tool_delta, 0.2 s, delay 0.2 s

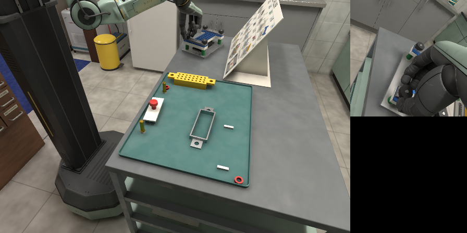R 66 399 1025, 0 100 0, 64 0 77, 27, tips 20 33 149, 31 79 150, 8 79 150, -13 48 79. Camera 1370, 1 68 74, 100 -1 0

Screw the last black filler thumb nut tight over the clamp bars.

R500501500500499500493t500500500i500493500m500490500r500501500
